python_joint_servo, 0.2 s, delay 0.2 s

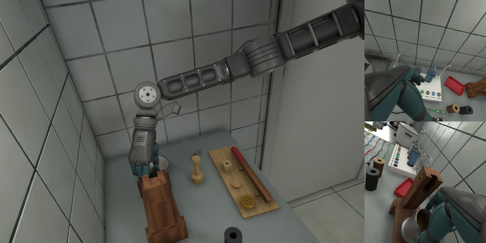R joints 63 25 -48 37 85 -68 -63, 709 -268 173, 0 0 -100, 50 86 0, 33, tips 15 13 124, 15 79 126, 6 44 74, -10 40 66. L joints 34 50 -13 114 69 -90 71, 527 249 383, -10 -67 -74, -88 -29 38, 96, tips 15 12 123, 21 -106 124, 4 -106 125, -13 -107 122. Torso joints 534. Base. Camera 713 205 648, -19 -81 -55, -95 29 -10
right.servo_j([1.096, 0.442, -0.844, 0.650, 1.492, -1.179, -1.105])
right.gripper.move(0.033)
right.move_thumb(0.015, 0.013, 0.124)
right.move_index(0.015, 0.079, 0.126)
right.move_middle(0.006, 0.044, 0.074)
right.move_ring(-0.010, 0.040, 0.066)
left.servo_j([0.585, 0.875, -0.227, 1.982, 1.210, -1.577, 1.239])
left.gripper.move(0.096)
left.move_thumb(0.015, 0.012, 0.123)
left.move_index(0.021, -0.106, 0.124)
left.move_middle(0.004, -0.106, 0.125)
left.move_ring(-0.013, -0.107, 0.122)
torso.move(0.534)
base.move(0.000, 0.000, 0.000)

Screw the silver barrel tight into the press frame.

right.servo_j([0.998, 0.560, -0.873, 0.942, 1.333, -1.008, -0.611])
right.gripper.move(0.015)
right.move_thumb(0.016, 0.027, 0.123)
right.move_index(0.016, 0.065, 0.124)
right.move_middle(0.006, 0.044, 0.071)
right.move_ring(-0.010, 0.040, 0.063)
